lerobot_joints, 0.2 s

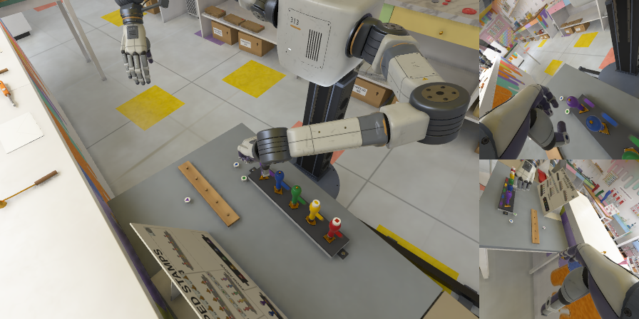R joints -39 117 42 97 129 -55 -32, 540 -319 1113, 0 0 -100, 65 76 0, 96, tips 15 -12 123, 21 106 124, 4 106 125, -13 107 122, -28 104 102. L joints 101 44 -109 90 135 -68 -80, 511 153 988, 1 -1 -100, 38 92 0, 17, tips 17 -24 107, 17 -70 108, 6 -43 74, -10 -40 66, -21 -39 60. Torso joints 695. Base. Camera 885 500 1638, -42 -48 -77, -71 70 -5
{"right_j1.pos": -38.5, "right_j2.pos": 116.8, "right_j3.pos": 41.7, "right_j4.pos": 97.2, "right_j5.pos": 129.0, "right_j6.pos": -54.7, "right_j7.pos": -31.9, "right_grip.pos": 100, "right_thumb_x.pos": 15.0, "right_thumb_y.pos": -12.0, "right_thumb_z.pos": 123.1, "right_index_x.pos": 21.1, "right_index_y.pos": 105.7, "right_index_z.pos": 124.2, "right_middle_x.pos": 4.0, "right_middle_y.pos": 106.3, "right_middle_z.pos": 125.3, "right_ring_x.pos": -12.5, "right_ring_y.pos": 106.7, "right_ring_z.pos": 121.6, "right_little_x.pos": -28.1, "right_little_y.pos": 104.4, "right_little_z.pos": 102.2, "left_j1.pos": 101.4, "left_j2.pos": 44.3, "left_j3.pos": -108.8, "left_j4.pos": 90.5, "left_j5.pos": 135.0, "left_j6.pos": -68.0, "left_j7.pos": -79.6, "left_grip.pos": 18, "left_thumb_x.pos": 16.7, "left_thumb_y.pos": -24.4, "left_thumb_z.pos": 106.8, "left_index_x.pos": 17.3, "left_index_y.pos": -69.5, "left_index_z.pos": 107.9, "left_middle_x.pos": 6.4, "left_middle_y.pos": -43.5, "left_middle_z.pos": 74.3, "left_ring_x.pos": -9.6, "left_ring_y.pos": -39.9, "left_ring_z.pos": 66.2, "left_little_x.pos": -21.3, "left_little_y.pos": -39.3, "left_little_z.pos": 59.6, "t1.pos": 694.8, "forward.pos": 0.0, "left.pos": 0.0, "turn_left.pos": 0.0}

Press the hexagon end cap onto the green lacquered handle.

{"right_j1.pos": -38.5, "right_j2.pos": 116.8, "right_j3.pos": 41.8, "right_j4.pos": 97.2, "right_j5.pos": 129.1, "right_j6.pos": -54.8, "right_j7.pos": -32.0, "right_grip.pos": 100, "right_thumb_x.pos": 14.9, "right_thumb_y.pos": -12.0, "right_thumb_z.pos": 123.1, "right_index_x.pos": 21.1, "right_index_y.pos": 105.6, "right_index_z.pos": 124.3, "right_middle_x.pos": 3.9, "right_middle_y.pos": 106.3, "right_middle_z.pos": 125.3, "right_ring_x.pos": -12.6, "right_ring_y.pos": 106.7, "right_ring_z.pos": 121.6, "right_little_x.pos": -28.2, "right_little_y.pos": 104.3, "right_little_z.pos": 102.2, "left_j1.pos": 97.9, "left_j2.pos": 35.0, "left_j3.pos": -108.7, "left_j4.pos": 83.7, "left_j5.pos": 136.2, "left_j6.pos": -72.8, "left_j7.pos": -89.6, "left_grip.pos": 18, "left_thumb_x.pos": 16.4, "left_thumb_y.pos": -23.8, "left_thumb_z.pos": 106.7, "left_index_x.pos": 16.9, "left_index_y.pos": -69.8, "left_index_z.pos": 107.9, "left_middle_x.pos": 6.4, "left_middle_y.pos": -43.7, "left_middle_z.pos": 73.7, "left_ring_x.pos": -9.6, "left_ring_y.pos": -39.8, "left_ring_z.pos": 66.2, "left_little_x.pos": -21.1, "left_little_y.pos": -39.4, "left_little_z.pos": 59.6, "t1.pos": 694.2, "forward.pos": 0.0, "left.pos": 0.2, "turn_left.pos": 0.0}
